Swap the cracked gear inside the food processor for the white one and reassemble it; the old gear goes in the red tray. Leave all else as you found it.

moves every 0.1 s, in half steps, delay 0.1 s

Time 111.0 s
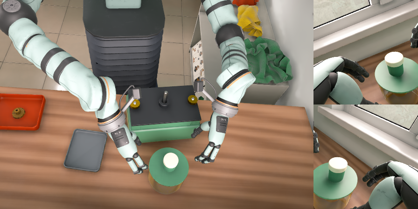C557 R501667314545589507516499401055t513505605i518573605m504573605e425622387 L538667320455589492484500599055t513495605i518427606m503427606e569653416

R501514477501512489500 L500514479498484510500
R497504494500506494500 L499504496
hold
hold
L499496501500500500500
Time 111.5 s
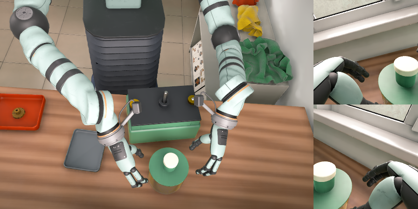C557 R502669311550587505511500401055t513505605i518573605m504573605e428624388 L538670317452587488477500597055t513495605i518427606m503427606e567653415

hold
R501502504 L497500503
R507522507 L491522502
R514544509 L484544501500498500500
R518556508 L482554498
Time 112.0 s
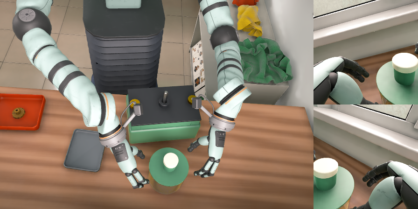C557 R504675311550587505511500401055t513505605i518573605m504573605e430627388 L536675317452587488477500597055t513495605i518427606m503427606e566655416

R517554506501502499500 L482552498
R514532509 L483530499
R512506508 L483506502
R511496509 L486496502
R511494509 L486494502
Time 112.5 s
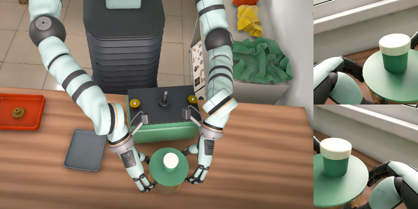C557 R508683312550586505510500401055t512505605i518574605m504573605e437632390 L533683316452587488476500597055t512495605i518427606m503427606e562657416

hold
Ri500498500 L493496501500500503500t503500500
Rt504501500 L493496501
Rt504502500i501497500 Lt504500500
R501492507t505502500 L493492504t505500500
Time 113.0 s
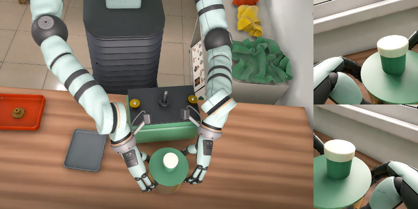C557 R509683312550586505510500401057t510504604i517575605m504573605e438632390 L532683316451586488476500597056t510495604i517426605m503427606e562657416

R501468510i501497500 L493468507t506499500
R502438517t506503501 L492438512
R500414533500498500500i501497501 L493412528t507499501
R499400550t507504501i502496501 L492400545500500500500i502502500
R499396558t507504500e448446493 L490398555t507499501
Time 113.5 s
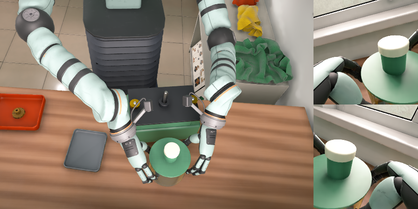C557 R508667317550587505511500401057t510504604i517575605m504573605e427621387 L531667321451587488476500597056t511495604i517426605m503427606e566655416

R499398561500498500500t504504500i501496500m500499500 L489398559500498500500t508499500
R498402566t503509500i500493500m500497500 L490402563
R498408572501496499500t503515500i500490500m500495499 L490408569t508498500
R498412578t504513500 L489410575501500501500
R498418583t504508500i500493500m500499500 L489418580501498501500
